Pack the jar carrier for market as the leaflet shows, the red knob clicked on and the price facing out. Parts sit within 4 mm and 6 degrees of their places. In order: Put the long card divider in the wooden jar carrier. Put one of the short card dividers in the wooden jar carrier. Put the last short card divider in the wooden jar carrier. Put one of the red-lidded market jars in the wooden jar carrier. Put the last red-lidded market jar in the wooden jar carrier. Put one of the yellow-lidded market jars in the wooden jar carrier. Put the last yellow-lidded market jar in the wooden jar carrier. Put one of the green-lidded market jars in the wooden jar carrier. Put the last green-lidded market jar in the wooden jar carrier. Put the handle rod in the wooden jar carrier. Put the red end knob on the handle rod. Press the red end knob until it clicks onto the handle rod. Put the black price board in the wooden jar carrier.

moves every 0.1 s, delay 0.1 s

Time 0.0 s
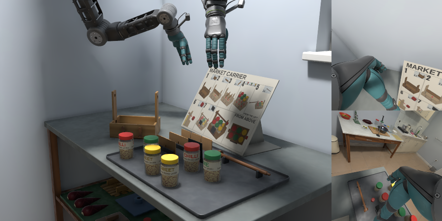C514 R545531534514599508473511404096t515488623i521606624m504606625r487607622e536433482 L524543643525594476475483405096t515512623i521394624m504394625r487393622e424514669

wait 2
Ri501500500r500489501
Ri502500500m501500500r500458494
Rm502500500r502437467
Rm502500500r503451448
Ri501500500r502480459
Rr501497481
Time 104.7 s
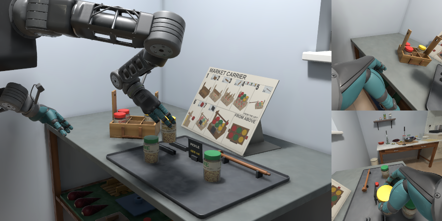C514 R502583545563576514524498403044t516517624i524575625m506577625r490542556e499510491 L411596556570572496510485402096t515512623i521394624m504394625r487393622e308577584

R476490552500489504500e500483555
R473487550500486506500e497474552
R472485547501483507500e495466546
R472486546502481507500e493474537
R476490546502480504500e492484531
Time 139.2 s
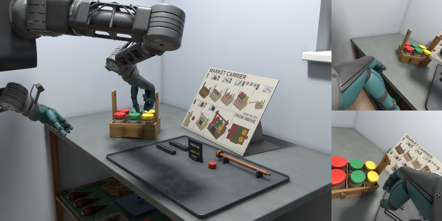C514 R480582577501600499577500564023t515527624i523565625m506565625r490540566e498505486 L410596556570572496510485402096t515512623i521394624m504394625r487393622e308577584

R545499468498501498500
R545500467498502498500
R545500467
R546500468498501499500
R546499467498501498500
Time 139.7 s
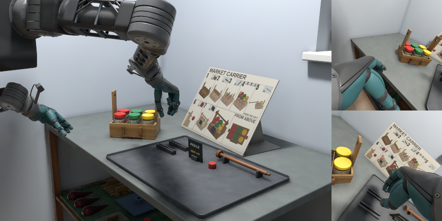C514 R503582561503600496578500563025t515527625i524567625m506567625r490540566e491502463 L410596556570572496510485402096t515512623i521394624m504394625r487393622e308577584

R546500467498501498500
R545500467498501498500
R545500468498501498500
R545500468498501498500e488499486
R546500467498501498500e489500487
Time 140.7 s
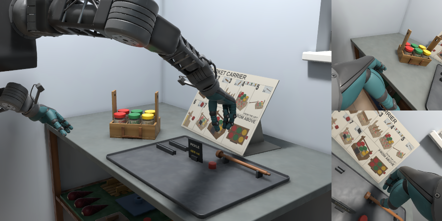C514 R548586528508599489580500560025t515527625i524567625m506567625r490540566e481500448 L410596556570572496510485402096t515512623i521394624m504394625r487393622e308577584

R523536483
R517528488
R509515494500500499500
R503507497
hold
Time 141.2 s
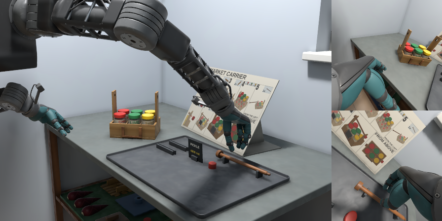C514 R557599521508599489580500560025t515527625i524567625m506567625r490540566e485502453 L410596556570572496510485402096t515512623i521394624m504394625r487393622e308578584

hold
R500499500
hold
hold
R500499500
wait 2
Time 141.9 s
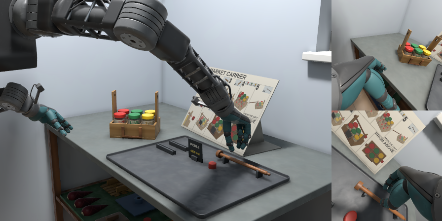C514 R557599521509599489580500560025t515527625i524567625m506567625r490540566e485502453 L410596556570572496510485402096t515512623i521394624m504394625r487393622e308578584

hold
R500507500499500501500
R500514499
R500519499
R500521499
R500519499
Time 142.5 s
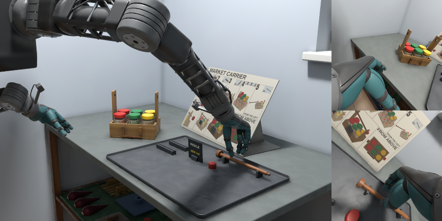C514 R557605521508599488580501560025t515527625i524567625m506567625r490540566e487502456 L410596556570572496510485402096t515512623i521394624m504394625r487393622e308578584

R500516499
R500509500
hold
hold
hold
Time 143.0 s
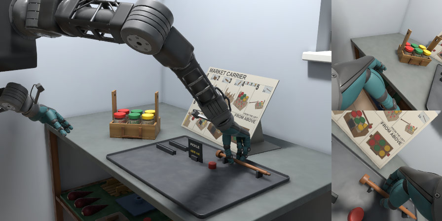C514 R557610521508599488580501560025t515527625i524567625m506567625r490540566e489504459 L410596556570572496510485402096t515512623i521394624m504394625r487393622e308578584

Rt500506500i500495500m500495500
hold
Rt500506500i500495500m500495500
Rt500506500i500495500m500495500
Rt500505500i500495500m500495500
Rt500501499i500495500m500495500
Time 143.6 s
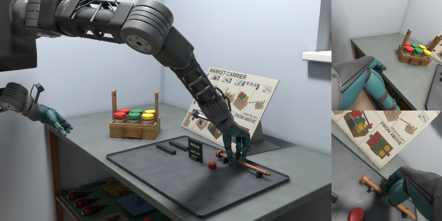C514 R557610521508599488580501560010t515534625i524560626m506559625r490540566e489504459 L410596556570572496510485402096t515512623i521394624m504394625r487393622e308578584

Rt500503499i500499500m500499500
Rt501511497i499497499m500497498
Rt502518494i499494497m499494496r500500497
Rt502521492i498491496m499491495
Rm499491496r500500497
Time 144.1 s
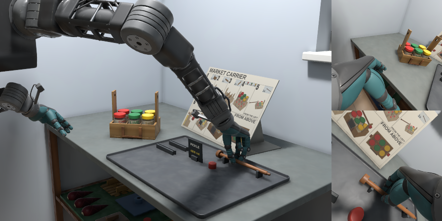C514 R557610521508599488580501560007t515536624i524558625m506558625r490540564e489504459 L410596556570572496510485402096t515512623i521394624m504394625r487393622e308578584

Rt502519493r500500497
hold
Rr500500497
hold
Rr500501497
hold
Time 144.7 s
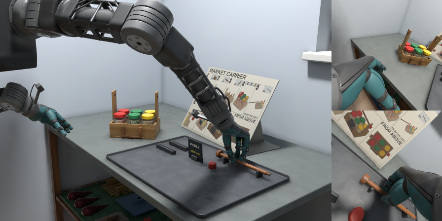C514 R557610521508599488580501560007t515536624i523558625m506558625r490540559e489504459 L410596556570572496510485402096t515512623i521394624m504394625r487393622e308578584

R501500500
R502500500r500501499
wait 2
Rr500501499
hold
R500499500
R500494501
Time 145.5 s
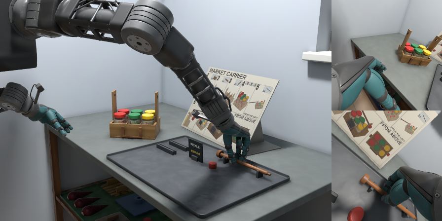C514 R557610521508599488580501560007t515536624i523558625m506558625r490543556e489504459 L410596556570572496510485402096t515512623i521394624m504394625r487393622e308578584

R499488501
R499480501
R499476499
R500475500
R500480500
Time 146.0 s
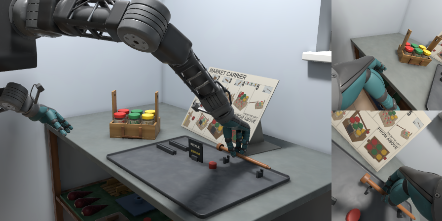C514 R557603521508599488580501560007t515536624i523558625m506558625r490543556e487502455 L410596556570572496510485402096t515512623i521394624m504394625r487393622e308578584

R500488501
hold
hold
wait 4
R499501500t501518493
hold
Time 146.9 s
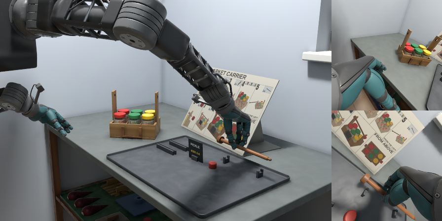C514 R557598521508599488580501560007t515536624i523558625m506558625r490543556e485501453 L410596556570572496510485402096t515512623i521394624m504394625r487393622e308578584

hold
hold
R500482500
R500463500
R501447500
R501443500499500500500e486498483
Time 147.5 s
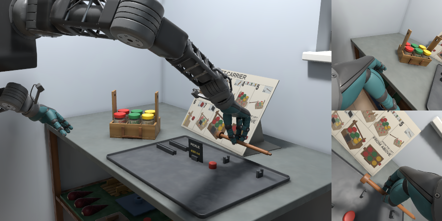C514 R557591521508599488580501560007t515537624i523558625m506558625r490543556e483500450 L410596556570572496510485402096t515512623i521394624m504394625r487393622e308578584

R499441502e487500485 Le500500500
R495442505e489501488
R485449515500498501500
R475461524499496501500
R465476534498495501500
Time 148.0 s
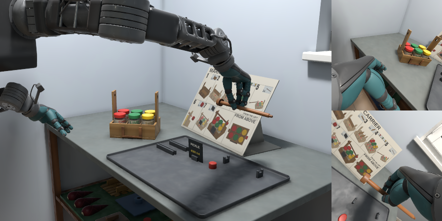C514 R555563523508599488580501560007t514537624i523558625m506558625r490543556e477499443 L411596556570572496510485402096t515512623i521394624m504394625r487393622e308577584

R459489539498495501500
R456498542498494501500
R457500541498494501500
R457501541498495501500
R457500541499495501500
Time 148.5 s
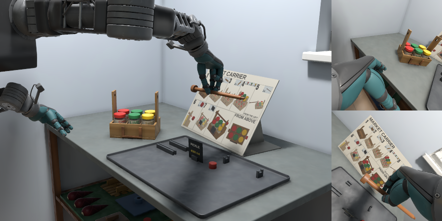C514 R535557542508599485574504568007t514537624i523558625m506558625r490543556e481498448 L410596556570572496510485402096t515512623i521394624m504394625r487393622e308578584

R456501542499494501500
R456501541498494502500
R457500541498494502500
R457500541498495501500e520497539 Le500500501
R457500541499495501500e520495543
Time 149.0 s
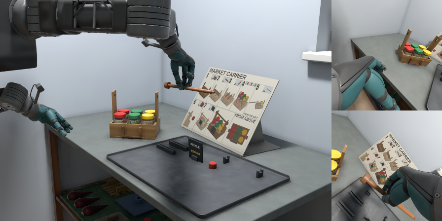C514 R513557563508598483567507574007t514537624i523558625m506558625r490543556e490499461 L410596556570572496510485402096t515512623i521394624m504394625r487393622e308578584

R457500542499494501500
R457501541498494501500
R456501541498494501500
R456500541498495501500e509497556 Le500501500
R456500541499495501500e505495558
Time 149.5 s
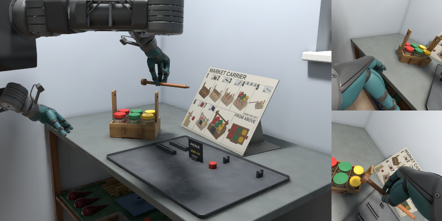C514 R491557584508598481559510580007t514537624i523558625m506558625r490543556e499497485 L410596556570572496511485402096t515512623i521394624m504394625r487393622e308577584

R455499539499494501500
R454500536498493501500
R450500532498492501500
R448500528498491502500e491500550
R445500523497490502500e488497548
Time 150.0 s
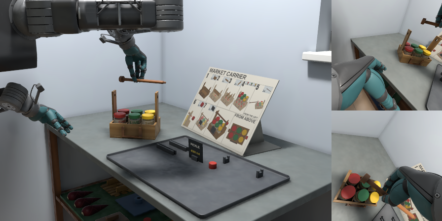C514 R468557602509597479550514585007t514537624i523558625m506558625r490543556e499496513 L410596556570572496510485402096t515512623i521394624m504394625r487393622e308578584

R444500519497490502500e485498547
R442501517497490501500e482500547
R442500516497490502500e480502545
R443500516497489502500e477501544 Le500500500
R443500516497489502500t501517494m500490495e474502543
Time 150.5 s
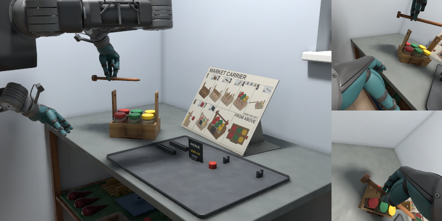C514 R440557612511596475534520592007t514537624i523558625m506558625r490543556e491496537 L410596556570572496510485402096t515512623i521394624m504394625r487393622e308577584

R443502516497489502500e471503543
R445506515497490502500e470504539
R457524512498492501500
R472539507499495501500
R487544503
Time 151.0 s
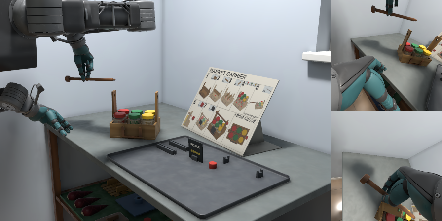C514 R414559619512595472518525595007t514536624i523558625m507558625r490543556e477498557 L410596556570572496510485402096t515512623i521394624m504394625r487393622e308577584

R496536501
R500521500
hold
R500501500
R500500500
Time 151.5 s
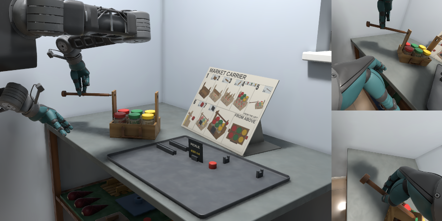C514 R409575620513595472515526595007t514536624i523558625m507558625r490543556e474506559 L410596556570572496510485402096t515512623i521394624m504394625r487393622e308577584

hold
R501500500
R502499500501501500500
R504499500
R505499500
R506500500
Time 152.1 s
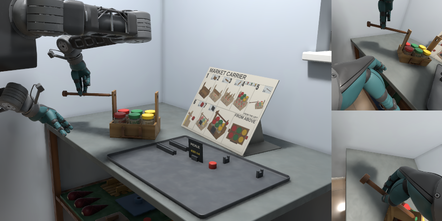C514 R410575621512595473516525595007t514536624i523558625m507558625r490543556e475506559 L410596556570572496510485402096t515512623i521394624m504394625r487393622e308577584

R506500499
R506500499
R506500499
R506500499
R506500499e503497497
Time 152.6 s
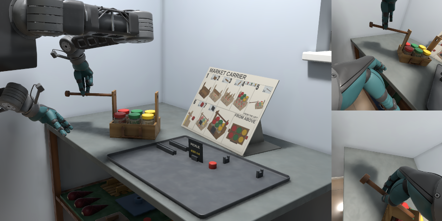C514 R413575620512595473516525595007t514536624i523558625m507558625r490543556e477506557 L410596556570572496510485402096t515512623i521394624m504394625r487393622e308577584

R506500499e503497497
R506500499e503498497
R505500499t502518494e503500497
Re501499499
hold
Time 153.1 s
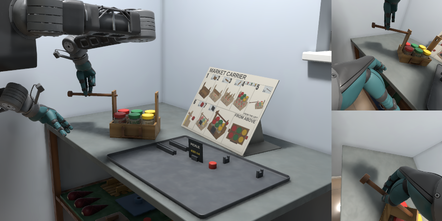C514 R416575620512595473516525595007t515536624i523558625m507558625r490543556e478506555 L410596556570572496510485402096t515512623i521394624m504394625r487393622e308577584

hold
hold
R508500499
R517500497
R523500496
R523500496
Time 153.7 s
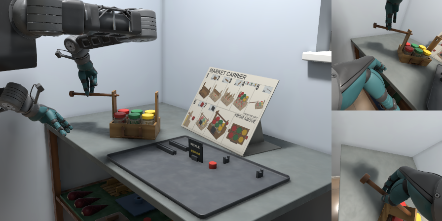C514 R419575619512595473516525595007t515536625i523558625m507558625r490543556e480505553 L410596556570572496510485402096t515512623i521394624m504394625r487393622e308577584

R523500497
R523500497
R523500496500501500500
R522500496e510495486
R521500497
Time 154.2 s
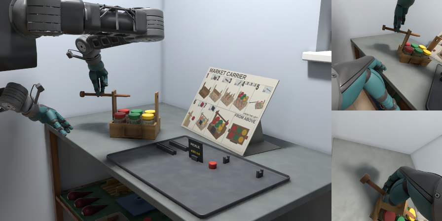C514 R431575617512595473516525595007t515536625i523558625m507558625r490543556e486505545 L410596556570572496510485402096t515512623i521394624m504394625r487393622e308577584

R518500497
R511500498
hold
hold
R500500500
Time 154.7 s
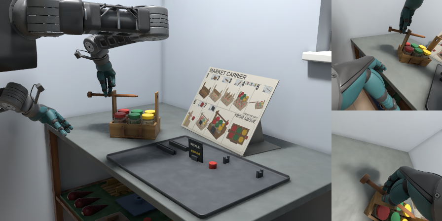C514 R438575616512595473517525595007t515536625i523558625m507558625r490543556e489503540 L410596556570572496510485402096t515512623i521394624m504394625r487393622e308578584

hold
Rt501509497i500496499m499495498
Rt501500500i500499500m500499500
Rt500498500i500502500m500502500
Rt500496500i500504500m500504500
Rt500491500i500510500m500509500r500499502
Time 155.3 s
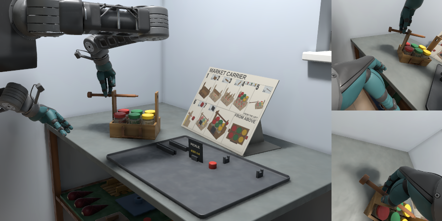C514 R438575616512595473517525595011t515534625i524559625m507560625r490543556e489503540 L410596556570572496510485402096t515512623i521394624m504394625r487393622e308578584

Ri500508500r500499505
Rt500495500i500504500m500504500r500499505
Rr500499506
Rr500499505
Rr500499504
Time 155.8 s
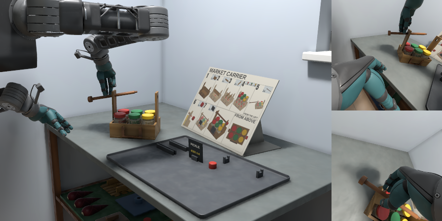C514 R438575616512595473517525595026t515526625i524567625m507567625r490541562e489503540 L410596556570572496510485402096t515512623i521394624m504394625r487393622e308578584

R500494502
R499484505r500500501
R503470505500500499500
R511460502499500496500
R522465499498499493500e502476496
